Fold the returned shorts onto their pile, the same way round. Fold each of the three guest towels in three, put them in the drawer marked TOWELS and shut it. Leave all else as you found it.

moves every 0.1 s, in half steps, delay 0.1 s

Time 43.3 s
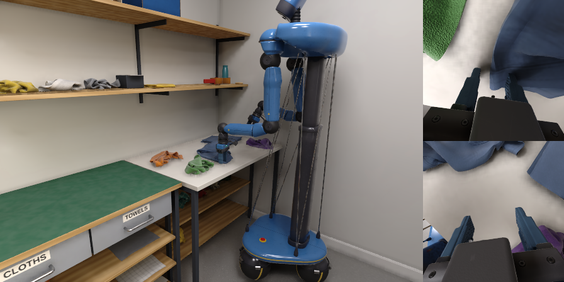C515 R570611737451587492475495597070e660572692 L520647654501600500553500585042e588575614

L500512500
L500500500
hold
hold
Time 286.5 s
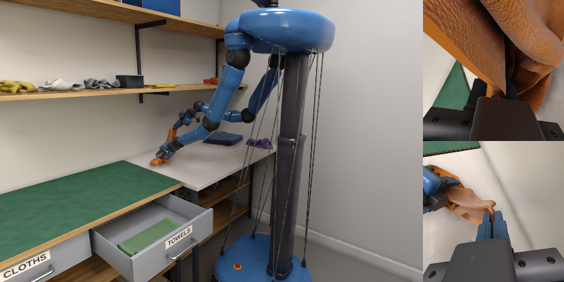C515 R438591675428565524464436568006e558565646 L411637660431555548563578502015e501564584

hold
hold
hold
R513494508504500500500 L502476496497502502500
R523488516507500500500 L507454493492506503500
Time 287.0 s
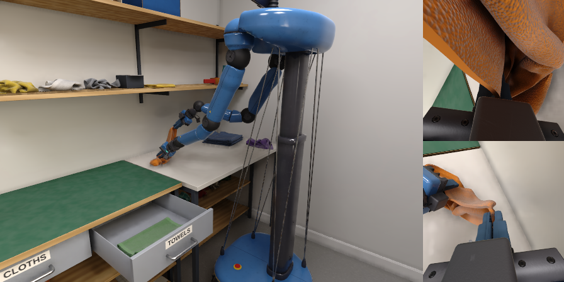C515 R439591676428565524464435567006e559566646 L411635660431555548562578500007e502565582

R529486519508500502500 L515442493489510502500
R531486523510500501500 L516436492488512503500
R534484526512500500500 L521434491488512503500
R536482527510502501500 L525438491489510505500
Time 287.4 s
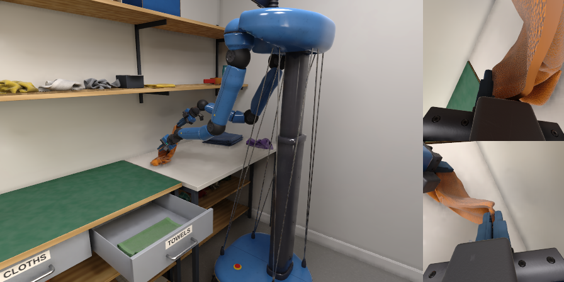C515 R445588680428563528464431562006e563567646 L414623658434557548561579490007e508569577

R539482527510502501500 L528440491489510505500
R541482526510502501500 L530440490488510503500
R541480526510500501500 L532440491489510502500
R541480526510500501500 L532440491491510504500
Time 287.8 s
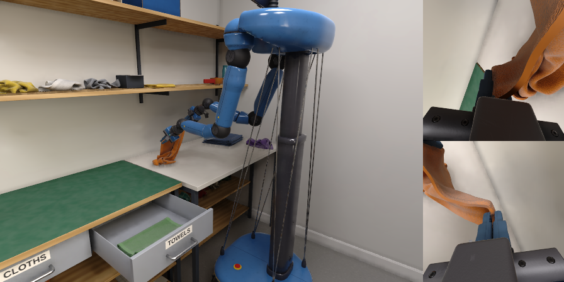C515 R453584686428560534465426557006e569570646 L420610656436560548558579479007e514572571

R540480522510502501500 L532440491491510504500
R539476515510502501500 L532440494494508506500
R536472512512502500500 L532440494497506507500
R535470510512502500500 L534438494497504507500
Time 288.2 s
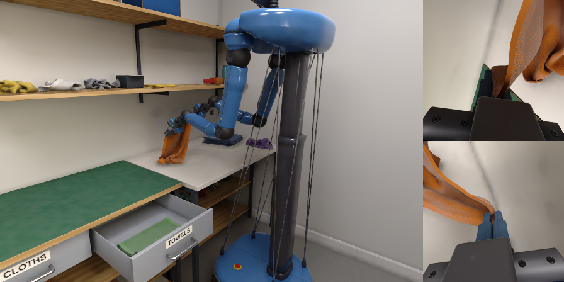C515 R462579690428557539466422552006e576572646 L428597654437560549553580471007e518573568

R537470509510500501500 L536438493497504507500
R537472509510500501500 L534438494498506508500
R537472509512502500500 L534440494498506508500
R537472509512502500500 L534438494498506508500
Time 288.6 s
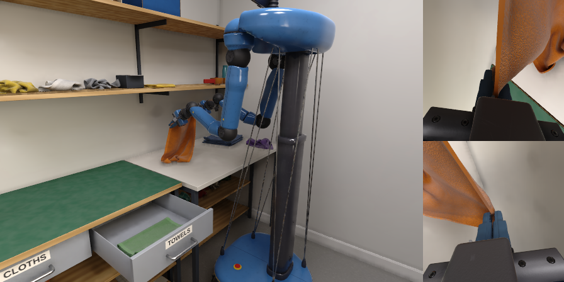C515 R470572692428554544466418545006e582573644 L436583653436557550547582467007e522574565

R533466510510502501500 L531436497500504507500
R526456507513502501500 L522436498503502508500
R520448506513502501500 L518434498505502508500
R518448505512502500500 L516432499508500509500
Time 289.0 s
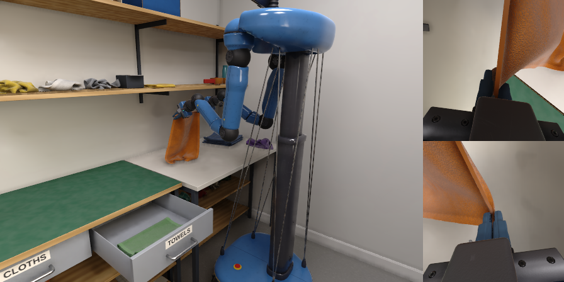C515 R477564694428549549467414538006e586574643 L442568652433553552541585467007e524574564

R519446507513502499500 L516432499508500509500
R520446506514502500500 L516432499508500509500
R520446506513502501500 L516432499508500509500
R520446506513502501500 L519432500508500509500
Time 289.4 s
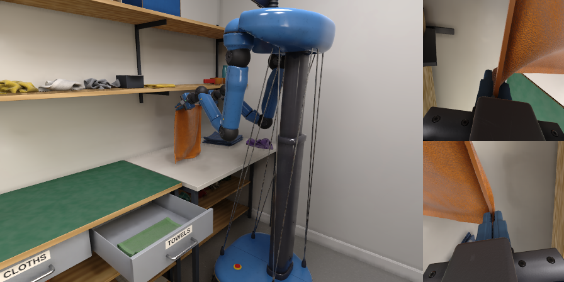C515 R481552695428544554467410530006e585574643 L446554652430546555536589472007e523574565

R515458505510502501500 L513446499505500508500
R507482503 L504474500
R502496503502502499500
hold
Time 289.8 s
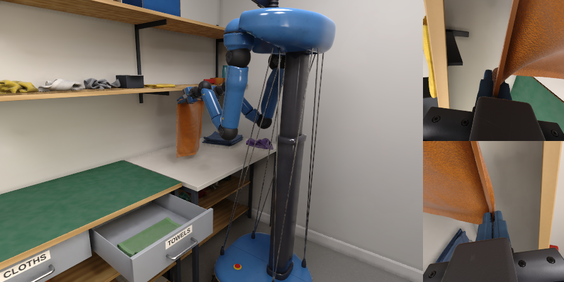C515 R484545695428541556468409525006e583574644 L449545652428541556532591474007e523573568

R499502503
hold
hold
hold
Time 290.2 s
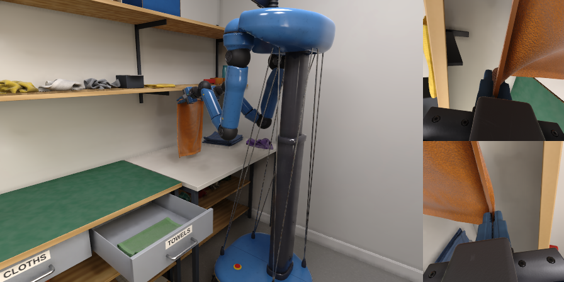C515 R484545695428541557468409525006e583574644 L449545652428541556532591474007e523573568

hold
hold
hold
hold
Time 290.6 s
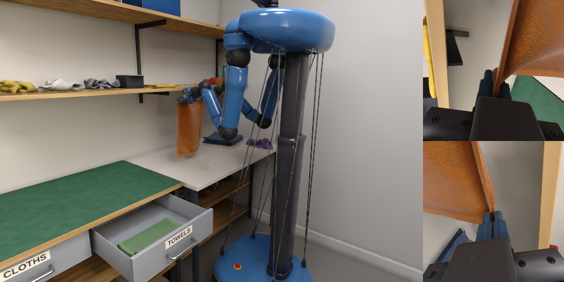C515 R484545695429541557468409525006e583574644 L449545652428541556532591474007e523573568

hold
hold
hold
hold
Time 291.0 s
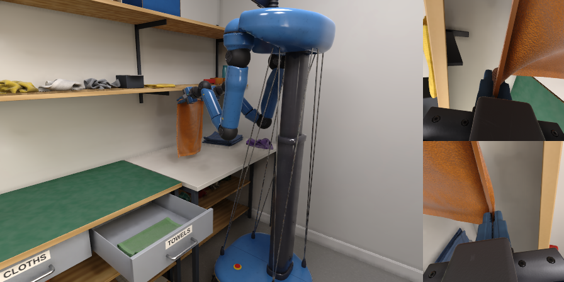C515 R484545695428541557468409525006e583574644 L449545652428541556532591474007e523573568

hold
hold
hold
hold
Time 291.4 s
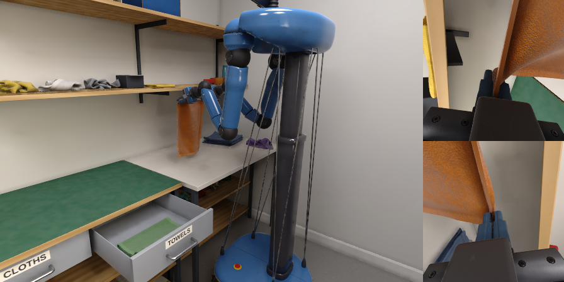C515 R484545695429541557468409525006e583574644 L449545652428541556532591474007e523573568

hold
hold
hold
hold
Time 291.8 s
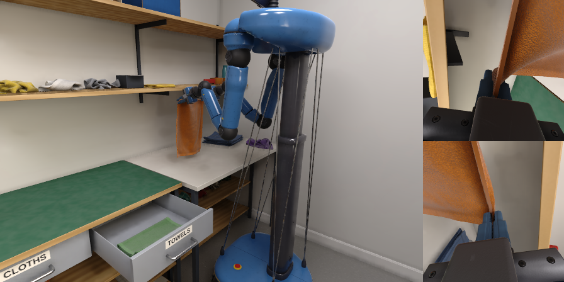C515 R484545695429541557468409525006e583574644 L449545652428541556532591474007e523573568

hold
hold
hold
hold
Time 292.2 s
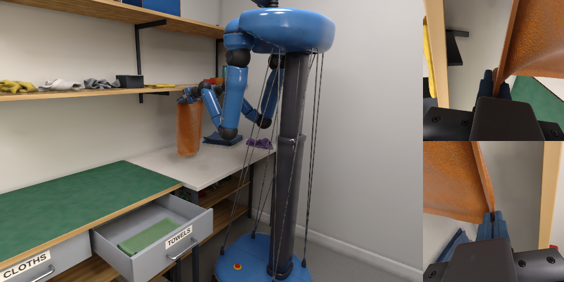C515 R484545695429541557468409525006e583574644 L449545652428541556532591474007e523573568

hold
hold
hold
hold
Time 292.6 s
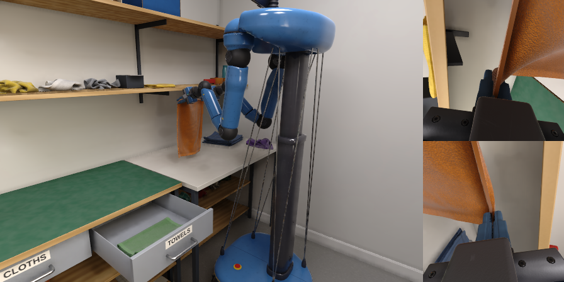C515 R484545695429541557468409525006e583574644 L449545652428541556532591474007e523573568

hold
hold
hold
hold
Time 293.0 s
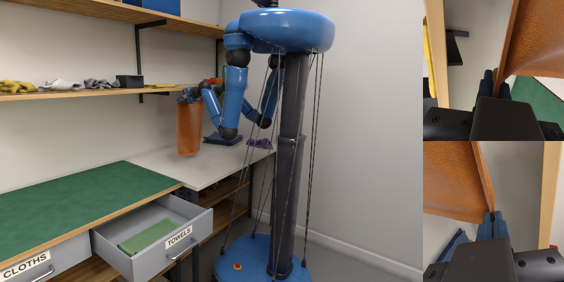C515 R484545695429541557468409525006e583574644 L449545652428541556532591474007e523573568

hold
hold
hold
R493504507499502498500 L492504503
R485508510498502497500 L487506509498502497500
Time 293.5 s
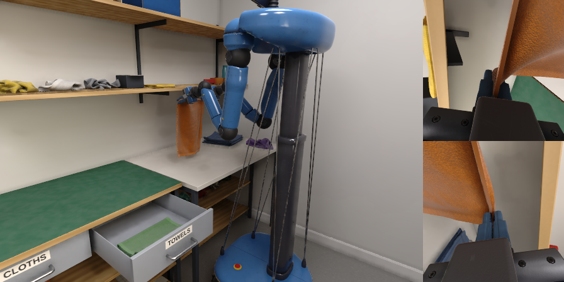C515 R484545695429541557468409525006e583574644 L449545652428541556532591474007e523573568

R483510511498500497500 L484508513
R483512511498500497500 L485510514498500497500
R483512511497502495500 L485510514498500497500
R483510511 L487510513498500497500
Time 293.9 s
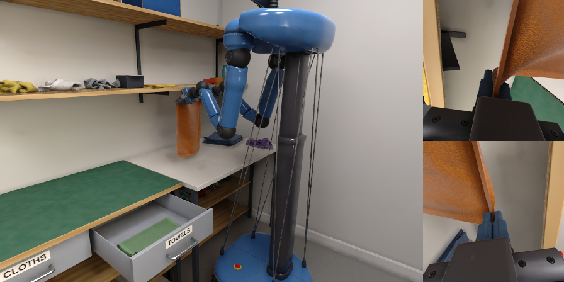C515 R480547697430544556465410527006e580573645 L446547655429544555534590473007e521573570

R483510511498500497500 L486512511498500497500
R483514511497500495500 L483514511497500495500
R484514513 L482512512
R486514511498500497500 L484512513498500497500
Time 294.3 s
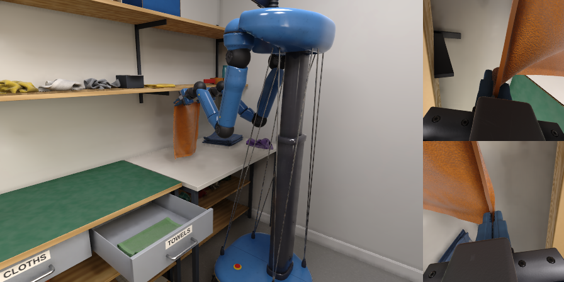C515 R476550700431547555463412529006e576572646 L442550658431547554537588471007e518572573

R493508507 L493508507
L498502501
hold
R502498499
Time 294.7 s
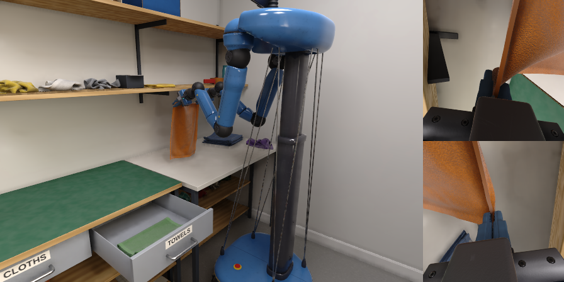C515 R475552701432549555462413530006e575571647 L441551659431548554538587470007e517571575

hold
hold
hold
hold
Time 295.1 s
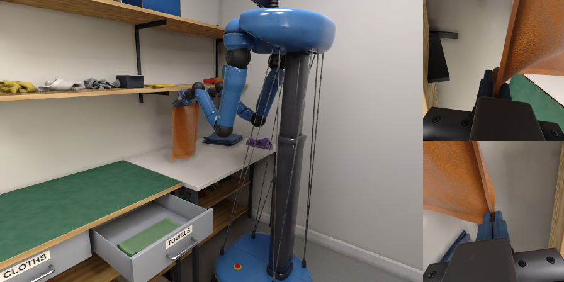C515 R475551701432548555462413530006e575571647 L441551659431548554538588470007e517571575

hold
hold
hold
hold
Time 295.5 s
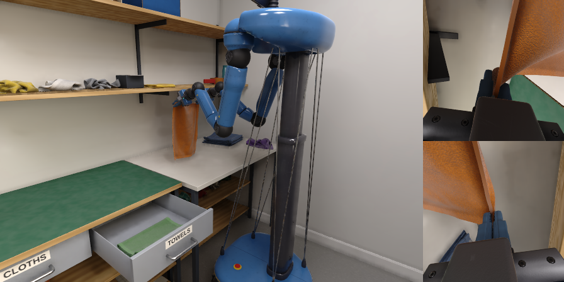C515 R475551701432548555462413530006e575571647 L441551659431548554538588470007e517571575

hold
hold
hold
hold
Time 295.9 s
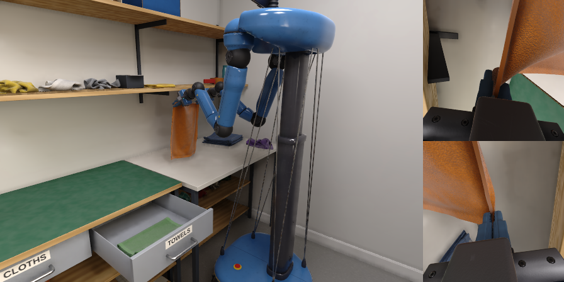C515 R475551701432548555462413530006e575571647 L441551659431548554538588470007e517571575

hold
hold
hold
hold
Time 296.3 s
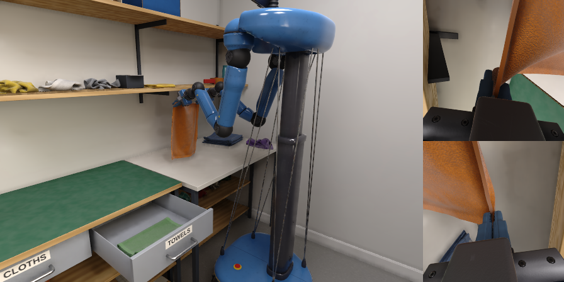C515 R475551701432548555462413530006e575571647 L441551659431548554538588470007e517571575

hold
hold
hold
hold
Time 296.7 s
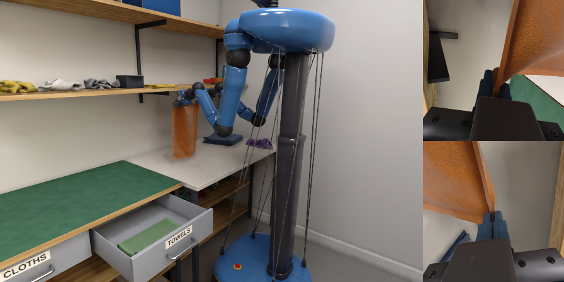C515 R475551701432548555462413530006e575571647 L441551659431548554538588470007e517571575

hold
R512506490499500498500 L514504489499502498500
R526512478498500497500 L526512478498502497500
R533514474498500497500 L533514474498500497500
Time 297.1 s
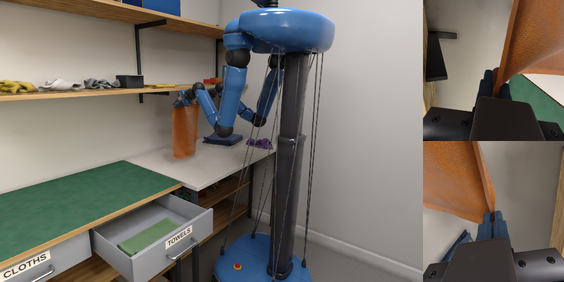C515 R476552700432549554461413530006e576572647 L442552658432549554539587469007e518572574

R534514475496500498500 L535514473498500497500
R536522474495500496500 L535520473497500495500
R535528473496502493500 L533528474493500493500
R533532474495502492500 L533532474493500493500
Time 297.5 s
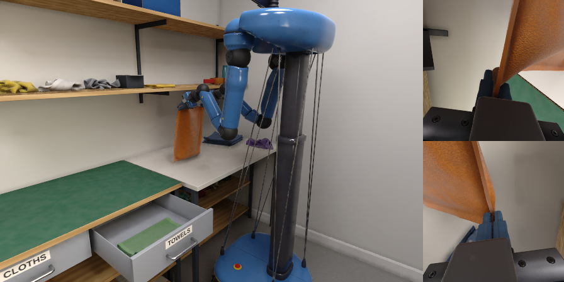C515 R484557694434553553458415533006e583573644 L450556652433553553542585467007e523573568

R533534474495500492500 L534534471495500492500
R535536473495500492500 L534536471495500492500
R535536473492500491500 L535534473493500493500
R533536474492500491500 L535536473492500491500
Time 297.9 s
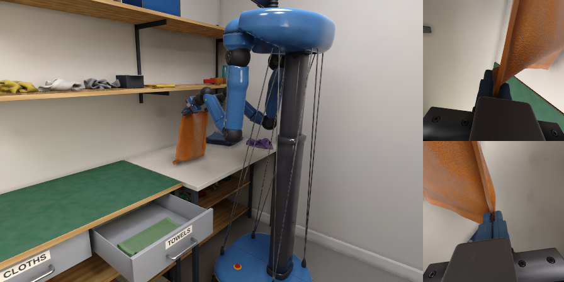C515 R492565688437559551453419537006e591575641 L458564646436559550546581464007e528575560

R533536474493500490500 L533538474493500490500
R534538475493500490500 L533538474493502490500
R532540477492500491500 L533538474493502490500
R533538474492500491500 L533538474492500491500
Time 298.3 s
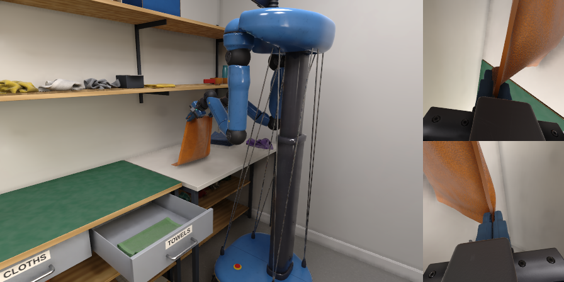C515 R499573682442566547448425541006e599575639 L465573640441566547551575459007e532575553

R533538474493500490500 L533538474492500491500
R533540474493500490500 L535540473492500488500
R535542473491500489500 L535542473491500487500
R535542473491500489500 L535542473490500488500
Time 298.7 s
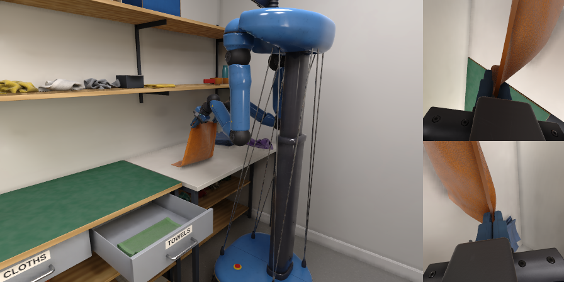C515 R507582676447573543443432545006e607574637 L473582634446573543557569455007e536574545

R535544473491500487500 L535542473490500488500
R536544472491500487500 L535544470490500488500
R536544472491500489500 L535544470492500488500
R535544473491500489500 L536542472492500488500
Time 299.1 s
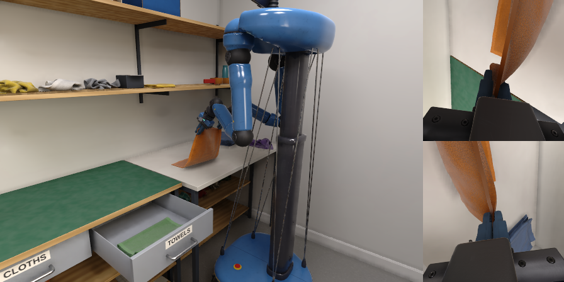C515 R514592670454580537437440549006e615573636 L480591627453580537563560450007e538573539

R535542473490500488500 L535542473490500488500
R536544472489500486500 L535546473489502486500
R536548472487500484500 L536548472487500484500
R536548472489500483500 L538546471486500483500
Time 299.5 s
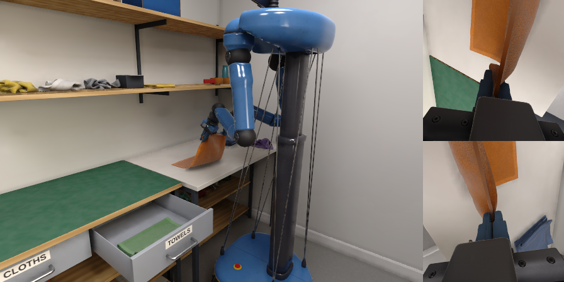C515 R522602663462587531432451554006e621572636 L488601621461587530568550446007e540572532

R536548472488500482500 L538548471488500482500
R538548471486500483500 L537548469489500483500
R538548471487500484500 L537546469487500484500
R538546471487500484500 L537546469486500483500
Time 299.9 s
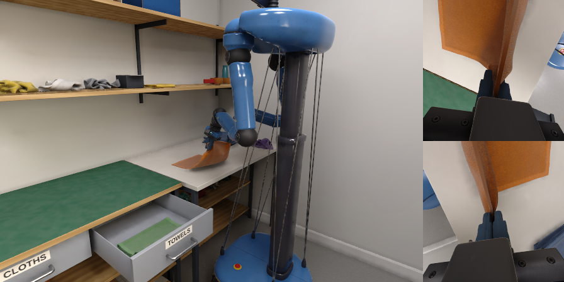C515 R531612657473594522426465558006e624571636 L497612615472594522573535442007e541571529

R536544474487500484500 L535544473487500484500
R522526486492500491500 L521526484493500490500
R507508496
hold
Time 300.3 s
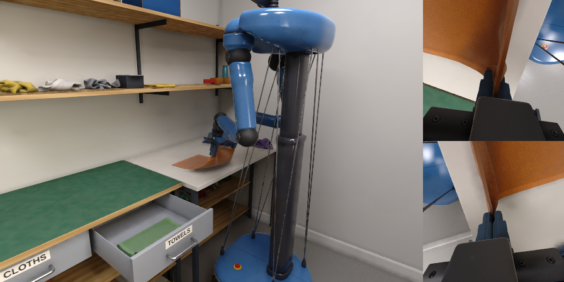C515 R537620652481597515424476560006e627570636 L502620610481597515576525440007e541570526

hold
hold
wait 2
R490504507492500498500 L489504502489500498500
R480508510482500495500 L477508505481500496500
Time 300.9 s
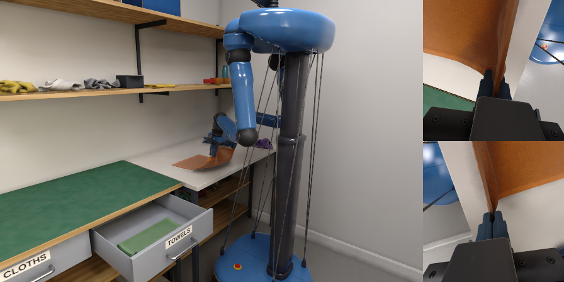C515 R536620652481597514424476560006e627570636 L502620610481597514576524440007e541570526

R475510514480500494500 L471508507478498495500
R475510516479498497500 L471508507479498497500
R475512516479498497500 L471512507477500498500
R474514515481498496500 L469514508477500498500
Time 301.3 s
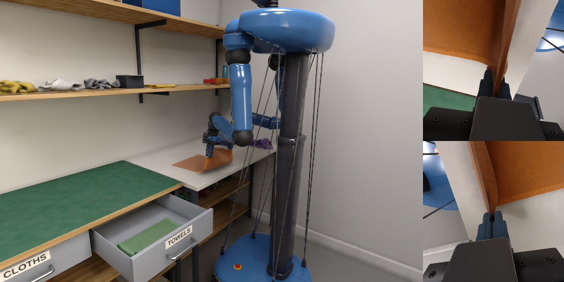C515 R531622656484599498423488562006e618572633 L496622612483599498577512438007e538573538

R474516515481498496500 L470514510479498497500
R473516517481500496500 L470516510479498497500
R471518519481500496500 L468520509479498497500
R471522519481498496500 L469522511481498496500
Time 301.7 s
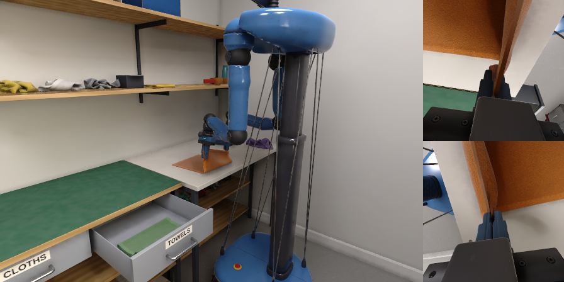C515 R525626659487598483422500563006e606574635 L489626614485597481578500437007e532575551

R473524517481498496500 L469524511482500498500
R473524517483500496500 L469524511482500498500
R477524515484500498500 L473524510483498496500
R479524511484498498500 L477524508484498498500
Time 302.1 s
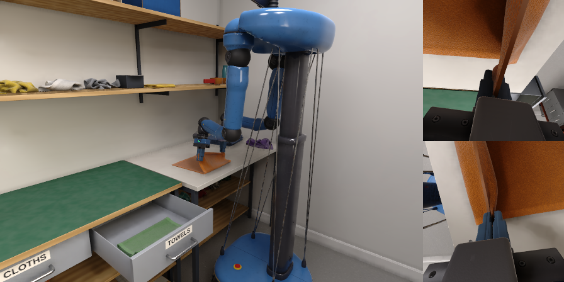C515 R518631663490595469422512561006e595575640 L482631616488594467578488439007e527574563

R480526513486498497500 L478526507484500498500
R480526513486500497500 L478526507484500498500
R483526511489500498500 L480524506489500498500
R487526509492500498500 L484524505492500498500
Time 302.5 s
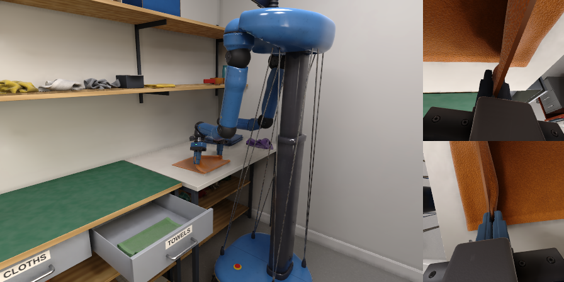C515 R514637666492591459421520558006e586574646 L477637618490589456578480441007e521572573

R487526506492500498500 L486524504492498498500
R488524508494500499500 L488522503493498500500
R494516506497498499500 L492514503496500500500
hold
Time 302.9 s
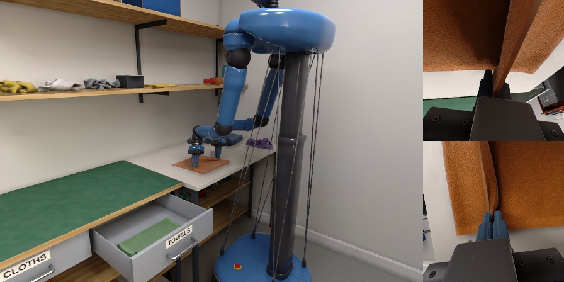C515 R511643667493588454421524557006e580572651 L474642619491586451579476443007e517570580

R500498500500500500500
hold
hold
R500500500
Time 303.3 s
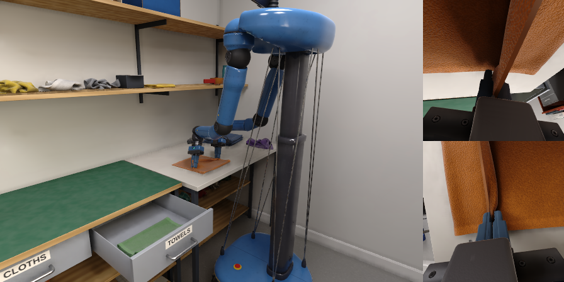C515 R511643667493588453421524557006e579572651 L474643619490586451579476443007e517570580

L503500498
R502500499 L508500495
R503500498 L511500491
R505500497 L512498490
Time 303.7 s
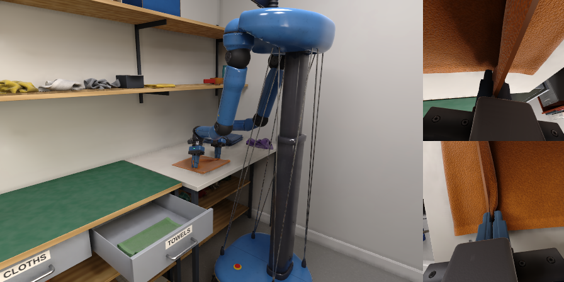C515 R511643667494588453421524557006e579572651 L475643618490586451579476443007e517570580

R505500497500500500516 L510498493500500500515
R502500499
hold
hold
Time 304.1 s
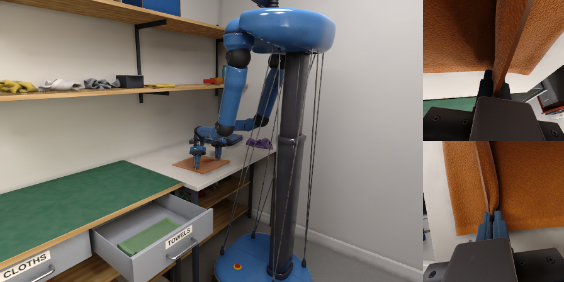C515 R512643667493588453421524557006e580572651 L477642617490586451579476443010e519571578

hold
hold
hold
L500500500
R497498502 L495498503
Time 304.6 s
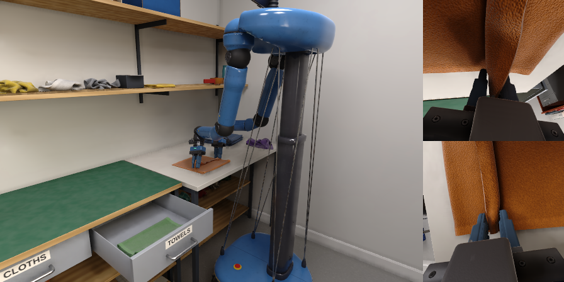C515 R512643667494588453421524557022e580572651 L477643617490586451579476443022e519571578

R490496507 L489496509
R484496513503500501500 L485496517503500498500
R478496517506500501500 L480496520509498496500
R475496516506500501500 L476496522517498496500
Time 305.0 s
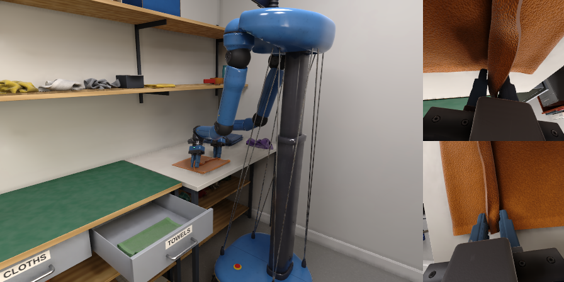C515 R510643668493589454421524557022e578572652 L475642619491587451578476443022e517570580

R475496516507500503500 L476494522517498496500
R475496516508500502500 L475494521517498496500
R475496516508500502500 L476494522517498496500
R473494520509498503520 L473492525518498495520
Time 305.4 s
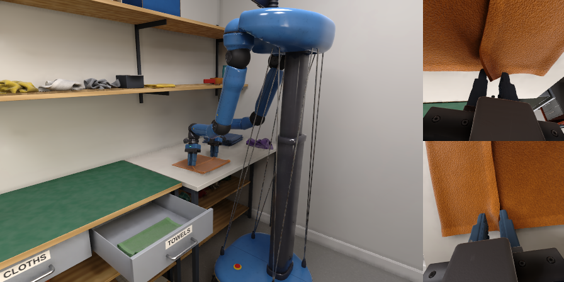C515 R504642672492591459421520558022e574570654 L469641624495592462579481442022e515569580

R467488526511498502500 L467490531523498495500
R459484529511500502500 L462488534524498494500
R459484529512500504500 L461486535524498494500
R459482529512498504500 L461486535524496494500
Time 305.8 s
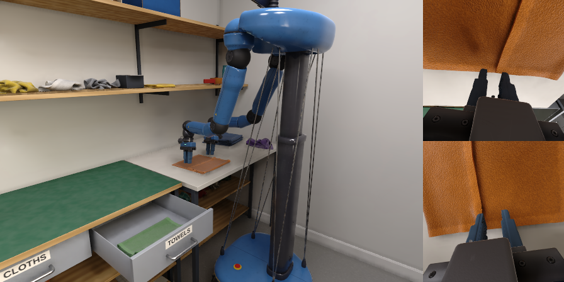C515 R497640678491593466420514558034e569568657 L462639630499597478579487440027e511568581

R461482528512498504500 L462486534524496494500
R459490529511500502500 L461492535523498495500
R457502530509500503500 L459504536521498496500
R457510530509500503500 L456510536521498496500
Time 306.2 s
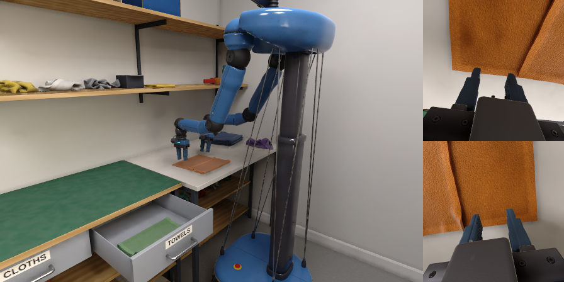C515 R488637684489596474419506559042e562565660 L454637638504600496580494440042e505566583

R456514531509500503500 L456512536520498494500
R464512526508500502500 L466514529516498495500
R483512514 L483514514
R493514504 L495514503503500501500
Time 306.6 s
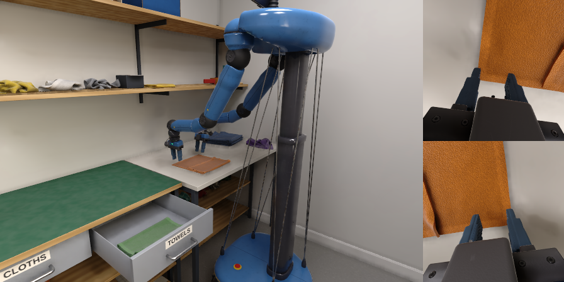C515 R478640691487597480419501559042e553559664 L444639646508599510581499441042e496561587

R497512502501500502500 L497512502
R497508502 L497510502
hold
hold
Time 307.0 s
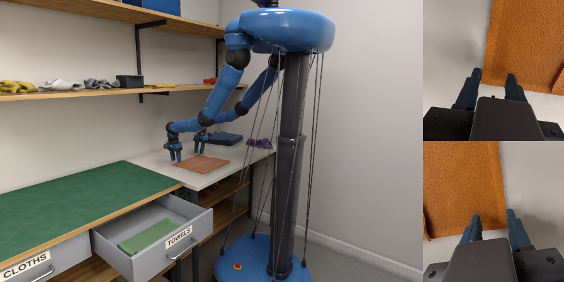C515 R477642691486597481419500559042e550556666 L443642647508599511581500441042e494560588

hold
hold
R503504501 L503504501
R503508501 L501508502
